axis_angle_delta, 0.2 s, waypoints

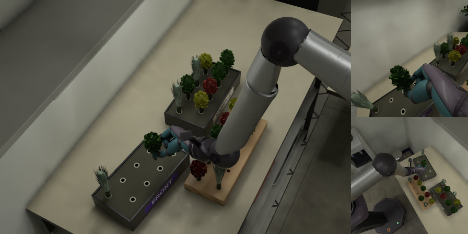R 696 37 161, 69 40 -60, 50 -86 1, 2, tips 15 34 124, 16 57 125, 7 44 66, -10 41 58, -21 39 53. Base. Camera 282 682 1257, 29 -55 -78, -91 -40 -6

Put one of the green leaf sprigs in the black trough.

position: 4.8 2.9 -0.7; rotation: -0.01 0.02 1.00 2.2; gripper: 0.0; thumb: 0.1 0.8 -0.2; index: 0.1 -0.8 -0.3; middle: 0.0 0.0 0.0; ring: 0.0 0.0 0.0; little: 0.1 0.0 0.0
